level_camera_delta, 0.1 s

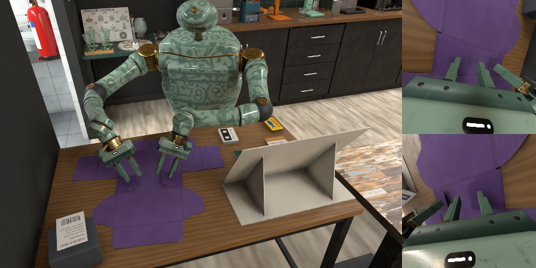R -256 704 795, 47 82 -32, -88 46 -11, 39. L -143 703 811, -39 82 -43, -87 -47 -12, 39. Base. Camera 739, -1 55 83, 100 1 0

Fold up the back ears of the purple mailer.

R501505500500500500501 L499503500500500500500 B500500500
